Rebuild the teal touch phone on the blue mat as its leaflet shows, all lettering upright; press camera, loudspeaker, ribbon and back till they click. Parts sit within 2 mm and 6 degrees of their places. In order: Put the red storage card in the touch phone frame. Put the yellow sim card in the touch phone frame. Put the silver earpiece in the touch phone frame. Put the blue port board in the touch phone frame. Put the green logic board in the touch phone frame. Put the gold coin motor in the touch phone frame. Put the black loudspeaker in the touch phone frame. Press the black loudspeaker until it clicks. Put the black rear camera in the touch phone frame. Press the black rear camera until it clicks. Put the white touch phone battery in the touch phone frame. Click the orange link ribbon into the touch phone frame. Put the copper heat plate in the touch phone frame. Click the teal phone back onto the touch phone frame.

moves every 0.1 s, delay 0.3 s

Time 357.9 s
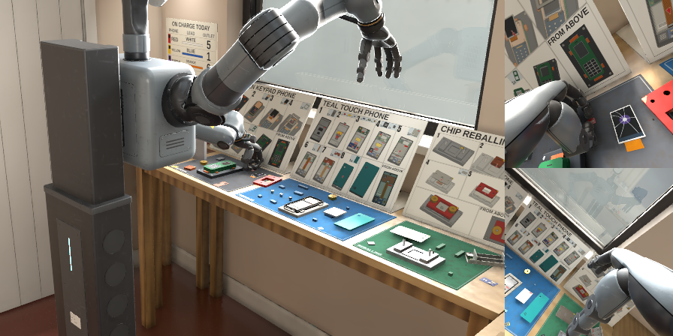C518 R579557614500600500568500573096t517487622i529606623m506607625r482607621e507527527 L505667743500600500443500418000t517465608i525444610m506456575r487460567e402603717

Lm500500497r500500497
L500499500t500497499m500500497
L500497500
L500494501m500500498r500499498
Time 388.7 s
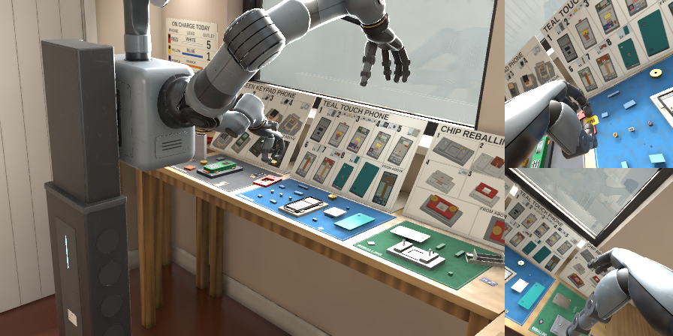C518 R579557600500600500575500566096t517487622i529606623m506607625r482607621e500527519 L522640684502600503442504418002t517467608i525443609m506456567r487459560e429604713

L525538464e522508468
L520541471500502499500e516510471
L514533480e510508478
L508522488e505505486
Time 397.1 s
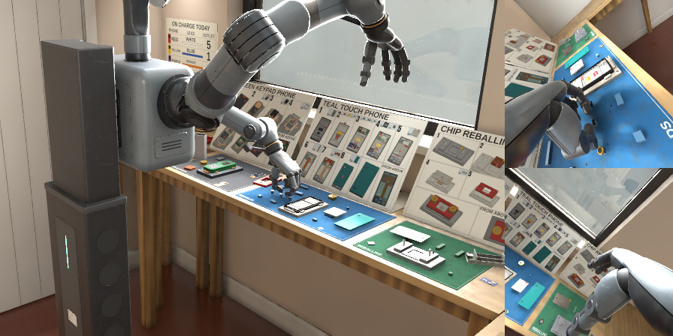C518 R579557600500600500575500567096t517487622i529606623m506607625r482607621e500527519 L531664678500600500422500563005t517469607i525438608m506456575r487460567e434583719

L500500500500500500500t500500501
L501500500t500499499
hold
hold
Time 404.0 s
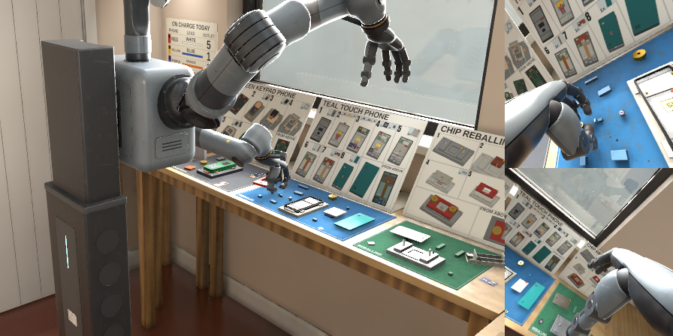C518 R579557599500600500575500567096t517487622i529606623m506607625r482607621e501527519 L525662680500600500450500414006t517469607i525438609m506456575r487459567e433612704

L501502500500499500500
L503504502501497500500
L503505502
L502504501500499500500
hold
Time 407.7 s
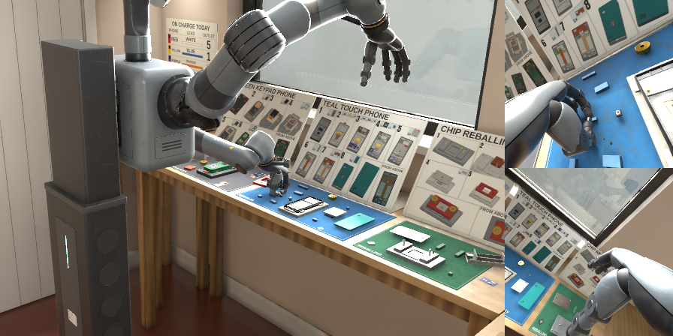C518 R579557600500600500575500567096t517487622i529606623m506607625r482607621e501527519 L525667681500600500453500412000t517464608i525446609m506456575r487459567e434614702

L500500500m500500497r500500497
Lm500500497r500500497
L500499500
L500498500
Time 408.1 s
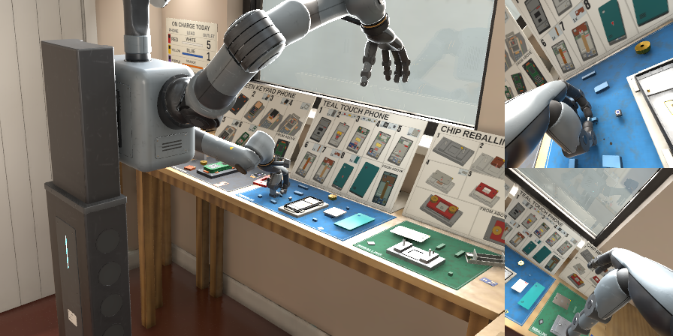C518 R579557600500600500575500567096t517487622i529606623m506607625r482607621e501527519 L525667681500600500453500412000t517464607i525446609m506456572r487459564e434614702

L500496500
L500495500
L500495500
L500495500
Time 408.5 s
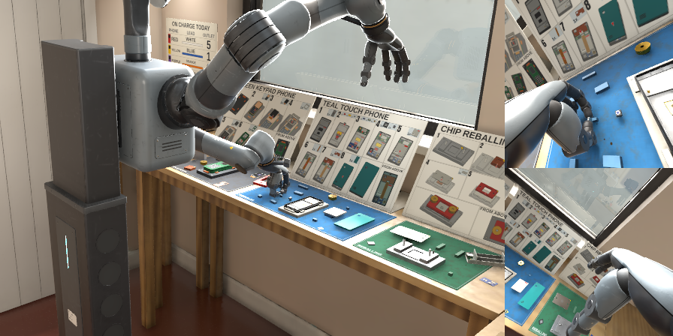C518 R579557600500600500575500567096t517487622i529606623m506607625r482607621e501527519 L526667681500600500453500412000t517464607i525446609m506456569r487459562e434614702

L500495500
L500496500
hold
hold
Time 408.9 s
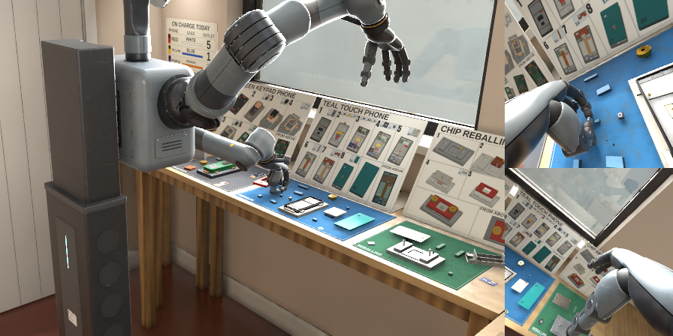C518 R579557600500600500575500567096t517487622i529606623m506607625r482607621e501527519 L526664681500600500453500412000t517464607i525446609m506456569r487459562e434613702

hold
L498499499503500503500
L497499498505500506500
L496499496509500510500
L494498495512499513500
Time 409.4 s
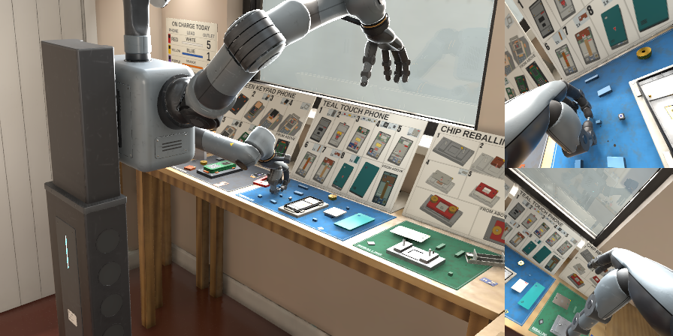C518 R579557600500600500575500567096t517487622i529606623m506607625r482607621e501527519 L526664681500600500453500412000t517464607i525446609m506456569r487459562e434613702

L493499494513499515500
L494500495513500515500
L494502495512500514500e520493484
L494503495511500513500e518492485
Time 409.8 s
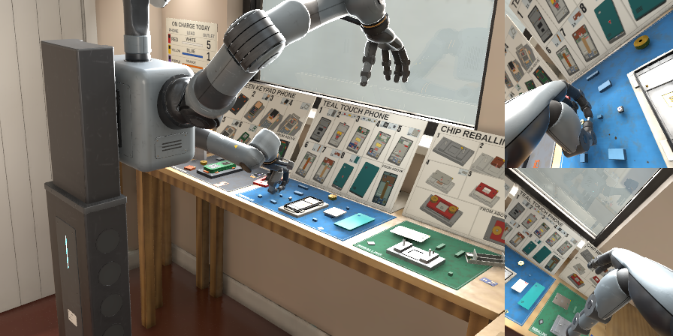C518 R579557600500600500575500567096t517487622i529606623m506607625r482607621e501527519 L523663680486598512453504412000t517464607i525446609m506456569r487459562e441612698

L496502496508500510500e517487491
L497501498505500506500e516482498
L498500500503500503500
hold
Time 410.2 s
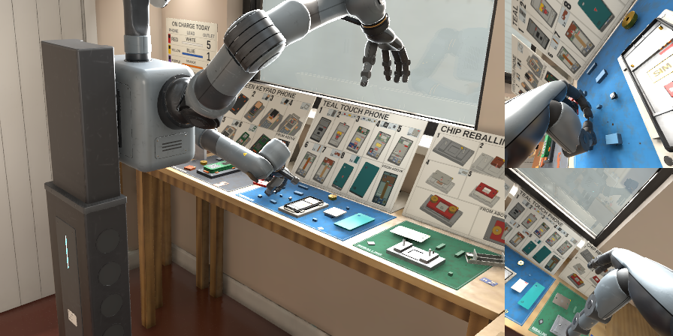C518 R579557600500600500575500567096t517487622i529606623m506607625r482607621e501527519 L520664678465589529451509413000t517464607i525446609m506456569r487459562e450609692

hold
hold
hold
L500502500
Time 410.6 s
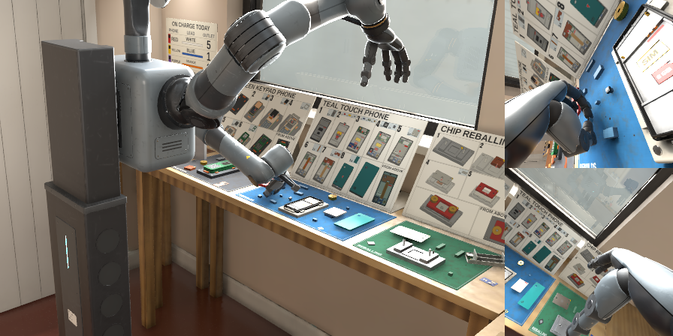C518 R579557600500600500575500567096t517487622i529606623m506607625r482607621e501528519 L519664678460585534451511414000t517464607i525446609m506456569r487459562e454604691

L500504500t499499500i500502499
L500503500
L500502500
L500502500
hold
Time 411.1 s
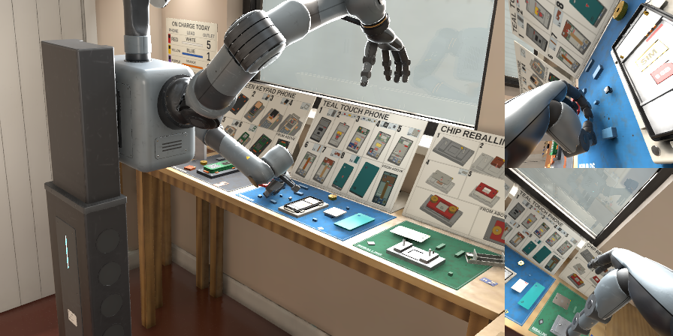C518 R579557600500600500575500567096t517487622i529606623m506607625r482607621e501528519 L519665678460585533451511414000t517464607i525446609m506456569r487459562e454605691

L499501500
L499502500t501498499
L500502500
hold
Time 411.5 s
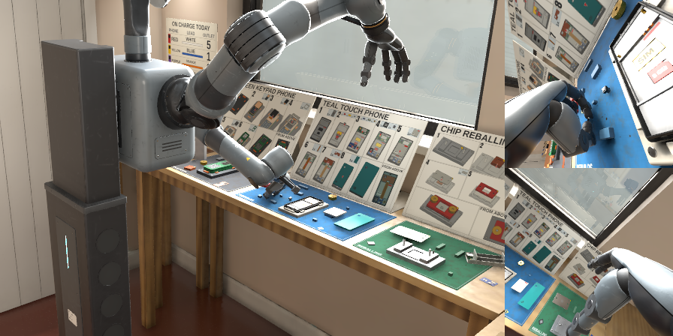C518 R579557600500600500575500567096t517487622i529606623m506607625r482607621e501528519 L519665678460585533451511414000t516464607i525446609m506456569r487459562e454605690

L500500500
hold
hold
hold
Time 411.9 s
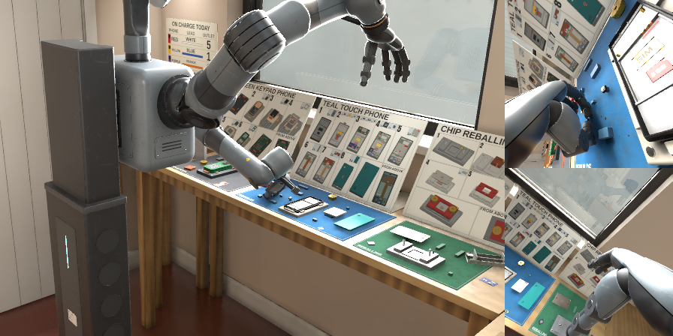C518 R579557600500600500575500567096t517487622i529606623m506607625r482607621e501528519 L519666678460585533451511414000t516464607i525446608m506456569r487459562e454605690

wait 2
Li500501500
Lt500499500i500501500
Lt500501500i500499500
Lt500502500i500498500
Lt500503500i500497500
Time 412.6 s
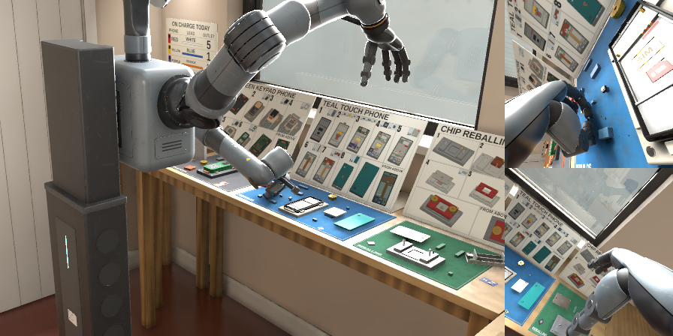C518 R579557600500600500575500567096t517487622i529606623m506607625r482607621e501528519 L519666678460585533451511414000t516464607i525446608m506456569r487459562e453605690

Lt500503500i500497500
Lt501505500i501492500m500500502r500500502
Li501491500m500500504r500500503
Lt501502500i501495500m500500504r500500504
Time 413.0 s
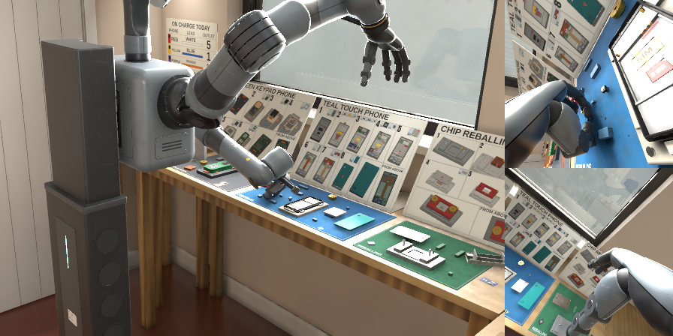C518 R579557600500600500575500567096t517487622i529606623m506607625r482607621e501528519 L519666678460585533451511414000t516466607i525445608m506456569r487459562e453605690

Li500499501m500500503
Lr500500502
Lm500500501
L500499500
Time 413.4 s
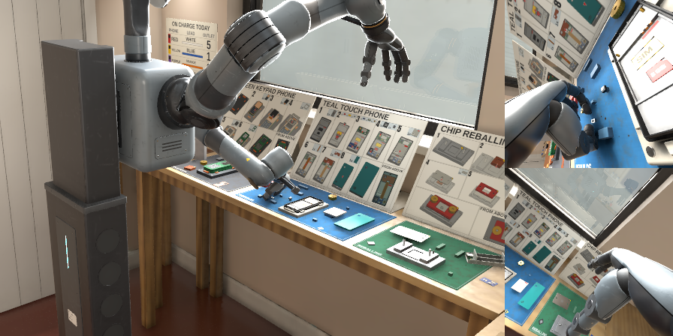C518 R579557600500600500575500567096t517487622i529606623m506607625r482607621e501528519 L519666678460585533451511414007t517470607i526436608m506456573r487460564e453605690

L500498500i500501500
L500496500
L499493500
L499492500499501499500e500493507
L500494500496504497500
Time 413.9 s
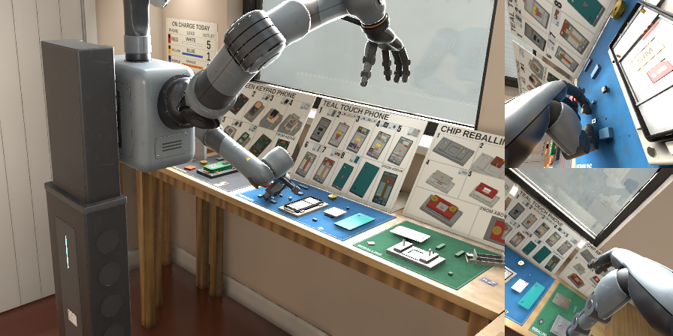C518 R579557600500600500575500567096t517487622i529606623m506607625r482607621e501528519 L519665678460585533451511414007t517470607i525437609m506456574r487460566e453605690

L501496500492509494500
L500496500487513492500
L499494501484516490500
L499493501484517489500
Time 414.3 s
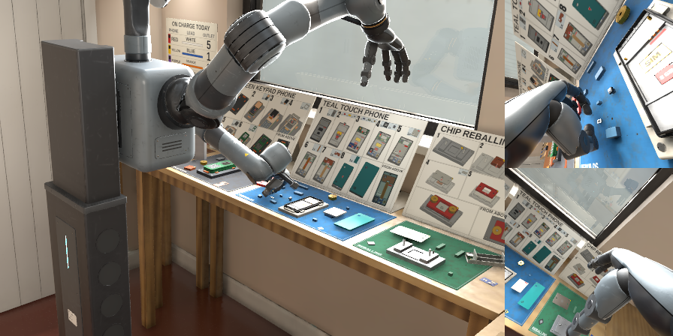C518 R579557600500600500575500567096t517487622i529606623m506607625r482607621e501528519 L519663677463587532449510415007t517470607i525438609m506456575r487460566e453603693

L500493500484516489500
L501494499484516489500e467494527
L500496499487514491500e470494522
L500496500490509493500
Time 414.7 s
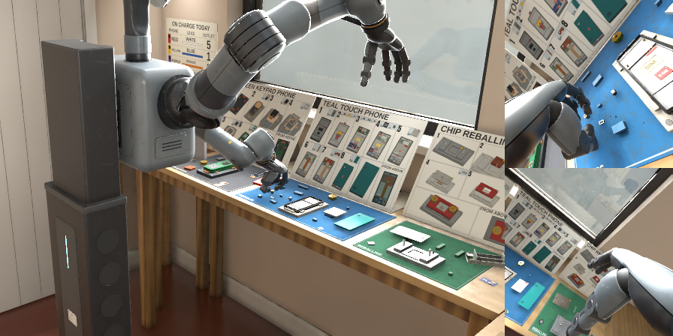C518 R579557600500600500575500567096t517487622i529606623m506607625r482607621e501528519 L520661677482597519432502427007t517470607i525438609m506456575r487460566e441602706

L500498500494505496500
hold
hold
hold
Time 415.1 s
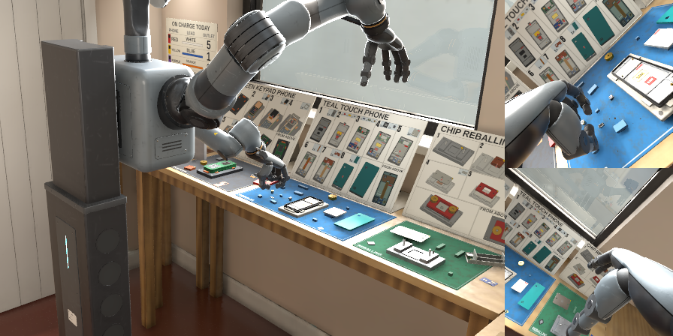C518 R579557600500600500575500567096t517487622i529606623m506607625r482607621e501528519 L520659676498600502419500442007t517470607i525438609m506456575r487460566e429600715

hold
L500500501500507500500
L501500501500514500500
L501500502500523500500
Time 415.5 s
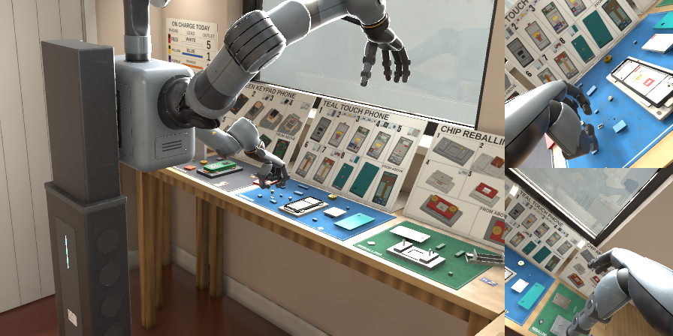C518 R579557600500600500575500567096t517487622i529606623m506607625r482607621e501528519 L520658676500600500418500443007t517470607i525438609m506456575r487460566e428600716

L502500502500530500500e489480513
L502500502500534500500
L502499502499535500500
L501500502499534500500
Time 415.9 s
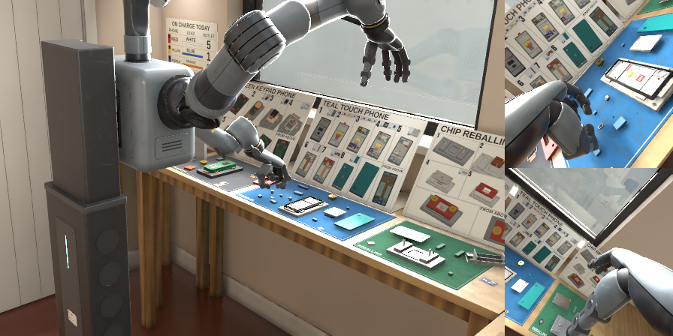C518 R579557600500600500575500567096t517487622i529606623m506607625r482607621e501528519 L521659676500600501408500461007t517470607i525438609m506456575r487460566e425597718

L502500502500534500500
L502501502500534501500
L502500502500533501500e522454499
L503499503500530500500
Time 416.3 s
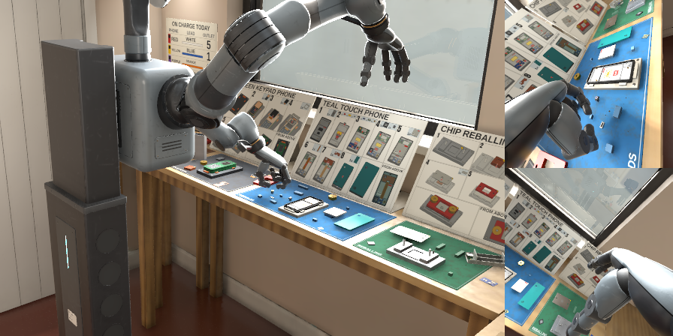C518 R579557600500600500575500567096t517487622i529606623m506607625r482607621e501527519 L522659677500600500401500511007t517470607i525438609m506456575r487460566e422587723

L503499503500527500500
L502499502500522500500
L501499500499517501500
L500499500499510501500
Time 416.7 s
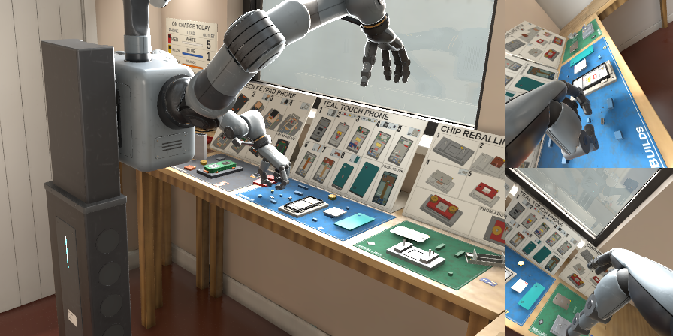C518 R579557600500600500575500566096t517487622i529606623m506607625r482607621e501528519 L523659678500600501417500556007t517470607i525438609m506456575r487460566e430570723

L499499500500504500500
L500500500
hold
hold
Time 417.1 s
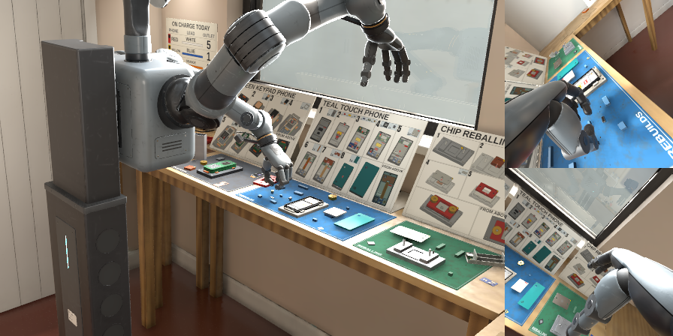C518 R579557600500600500575500567096t517487622i529606623m506607625r482607621e501528519 L523659678500600499434500575007t517470607i525438609m506456575r487460566e434570721

L499502499
L498505496
L498510493
L498514492500499501500
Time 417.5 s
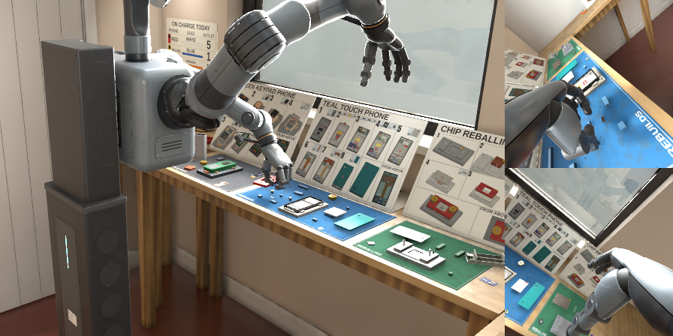C518 R579557600500600500575500567096t517487622i529606623m506607625r482607621e501528519 L523659678500600500434500575007t517470607i525438609m506456575r487460566e434570721

L498513494
L499509497
L500505499
hold
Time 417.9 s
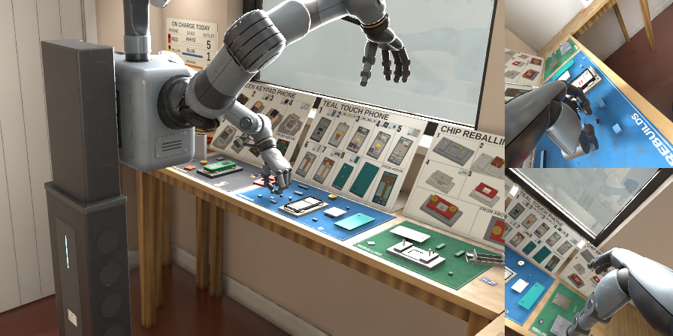C518 R579557600500600500575500567096t517487622i529606623m506607625r482607621e501528519 L523663676499600500434500575007t517470607i525438609m506456575r487460566e435572721

hold
hold
L500501500
L500503500500501500500
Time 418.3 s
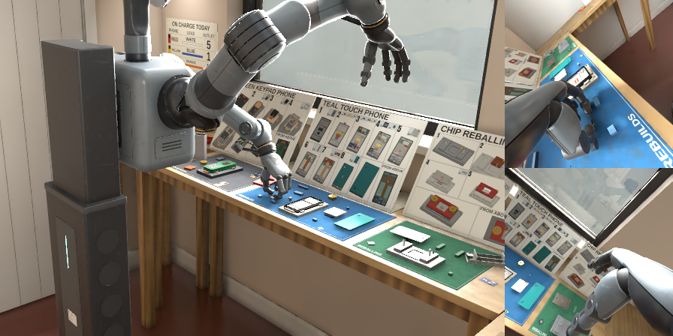C518 R579557600500600500575500567096t517487622i529606623m506607625r482607621e501528519 L522665675499600500434499575007t517470607i525438609m506456575r487460566e436574720

L500504500500502500500
hold
L500502500
hold
L499502500
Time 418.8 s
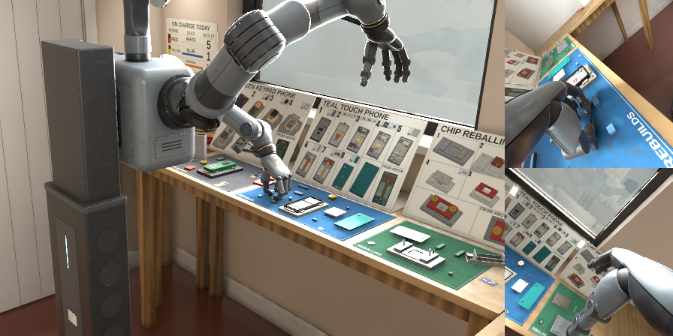C518 R579557600500600500575500567096t517487622i529606623m506607625r482607621e501528519 L522667675499600500435499576007t517470607i525438609m506456575r487460566e436575720

L500500500i500499500
hold
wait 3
Li500500501
L499499500t500496500i500504500
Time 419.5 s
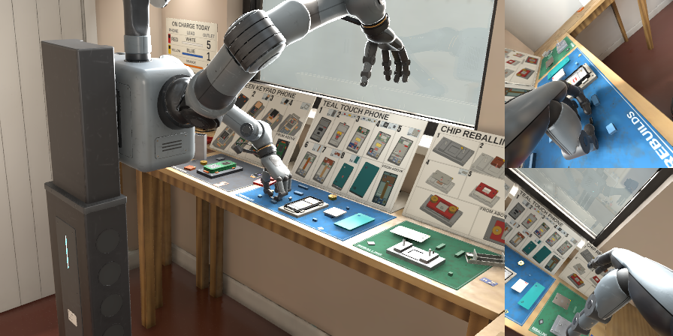C518 R579557600500600500575500567096t517487622i529606623m506607625r482607621e501528519 L522667675499600500435499576007t517470607i525437609m506456575r487460566e436575720

Li500505500
L500499500i500505500
Lt500498500i500505500
L500499500t500498500i500505500
Lt500497500i500505500
Lt500500499i500502499
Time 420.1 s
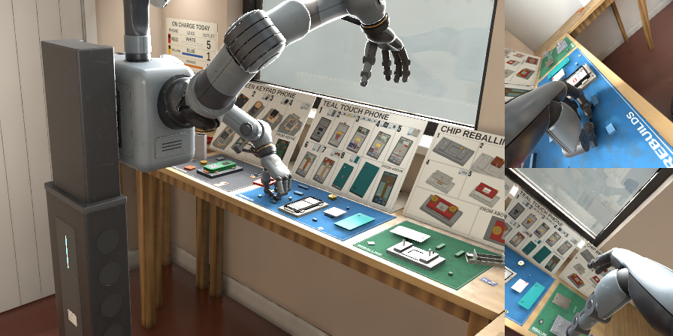C518 R579557600500600500575500567096t517487622i529606623m506607625r482607621e501528519 L522666675499600500435499576000t517466607i525442609m506456575r487460566e436575720

Lt501498498i500502497m500500497r500500497
hold
Lt501495498i500504498m500500497r500500497
Lt500495499m500500497r500500497
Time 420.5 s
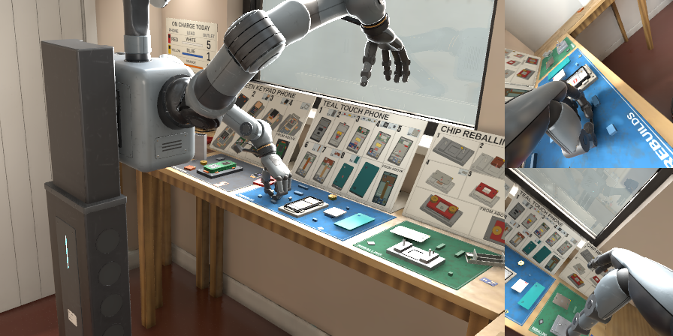C518 R579557600500600500575500567096t517487622i529606623m506607625r482607621e501528519 L522666675499600500435499576000t517467608i525445610m506456574r487460566e436575720

L500499500m500500497r500500497
L499498500m500500497
L499496500r500499498
L499494500
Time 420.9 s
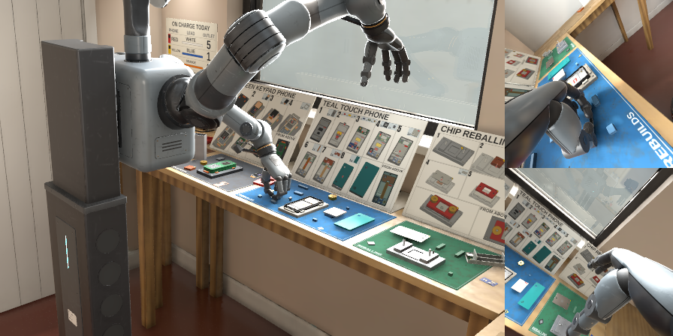C518 R579557600500600500575500567096t517487622i529606623m506607625r482607621e501528519 L522666675499600500435499576000t517466608i525444609m506456570r487459562e436575720

L500491500
L500488500
L500486499
L500487499
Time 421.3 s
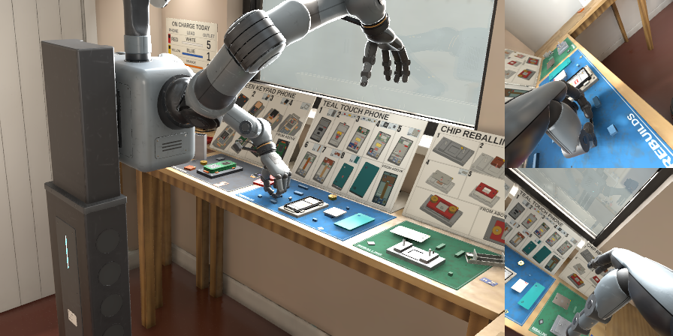C518 R579557600500600500575500567096t517487622i529606623m506607625r482607621e501528519 L522664675499600500435499576000t517466608i525444609m506456568r487459560e435574720

L500490500
hold
hold
L500500500
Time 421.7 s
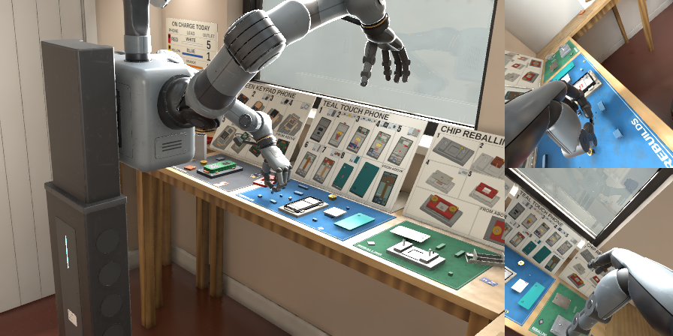C518 R579557600500600500575500567096t517487622i529606623m506607625r482607621e501528519 L522659674499600500435499576000t517466608i525444609m506456568r487458560e434571721

hold
L503499498500499500500
L513498495500498500500
L527497491500496499500e521500488
L542496486500493499500e531502480
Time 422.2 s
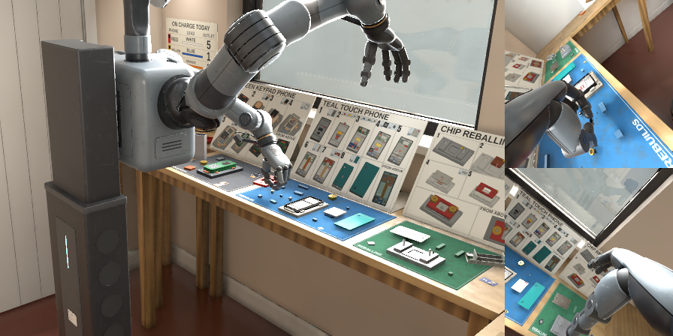C518 R579557600500600500575500567096t517487622i529606623m506607625r482607621e501528519 L522658675499600500435499576000t517466608i525444609m506456568r487458560e434570721

L551497482500491500500e538504472
L553502480500491500500
L546505483500492499500
L532506488500494498500
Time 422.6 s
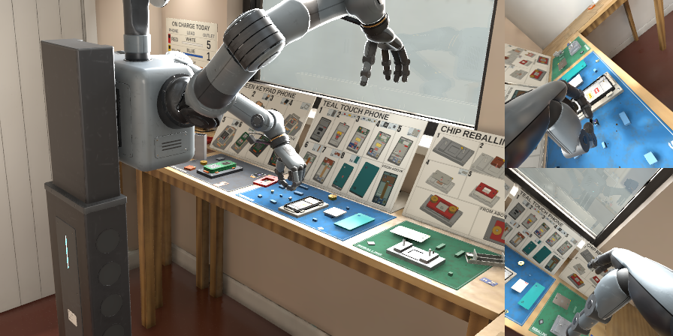C518 R579557600500600500575500567096t517487622i529606623m506607625r482607621e501527519 L536657670500600500429500570000t517466608i525444609m506456568r487458559e442571716

L518505493501496498500
L507503498
L502500500
hold
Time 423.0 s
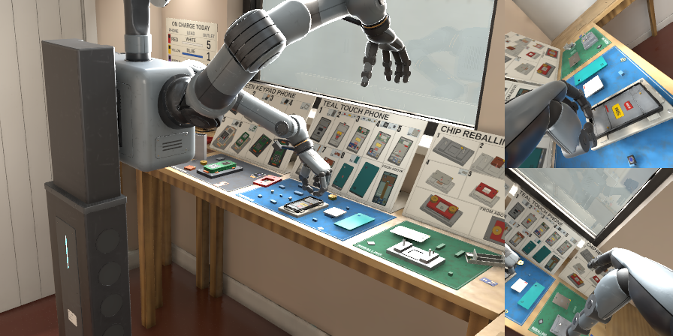C518 R580557599500600500575500566096t517487622i529606623m506607625r482607621e500527519 L554659664500600500422500563000t517466608i525444609m506456568r487458559e456576703

hold
L500501500i500503499
L501502501t501496498r500500501
L501504501t501497498m500500501
L501503501r500500502
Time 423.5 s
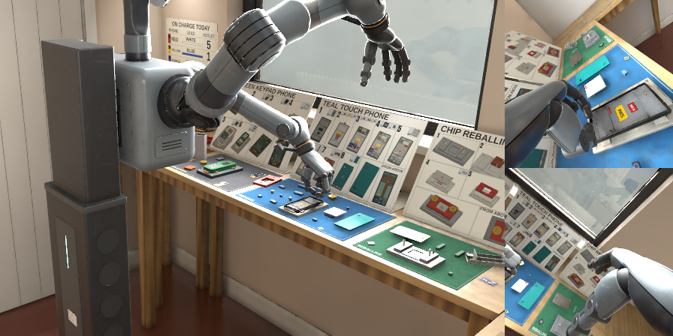C518 R579557600500600500575500567096t517487622i529606623m506607625r482607621e500527519 L555659664500600500422500562000t517466608i525444609m506456568r487458559e458577702

L501503501m500500502
L501502501i500503499r500501502
L500502500m500500502
L500502500t501498499
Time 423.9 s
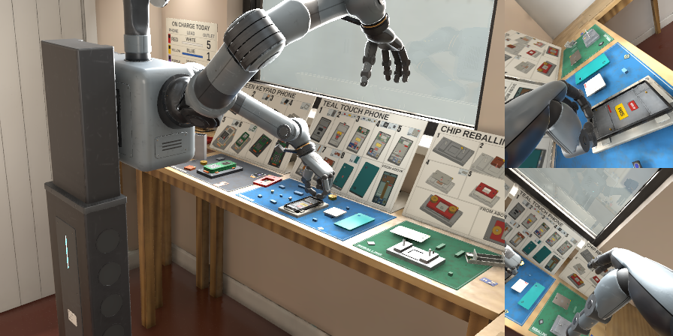C518 R579557600500600500575500567096t517487622i529606623m506607625r482607621e501527519 L555661664500600500422500562000t517466608i525444610m506456568r487458561e458578701

L500500500r500500501
hold
hold
hold
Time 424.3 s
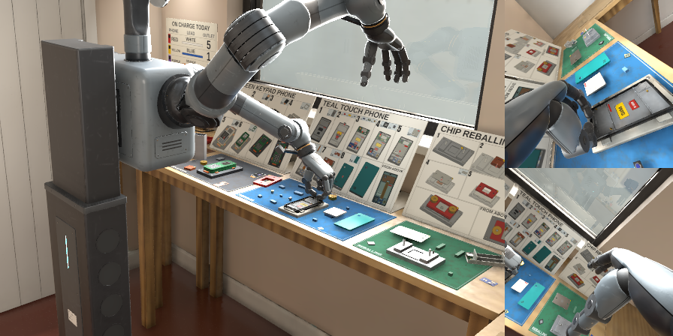C518 R579557600500600500575500567096t517487622i529606623m506607625r482607621e501527519 L555662664501600500422500562000t517466608i525444610m506456571r487459563e458579701

hold
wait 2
L499500500500500501500
L499501500m500500501
L499502500t500498499
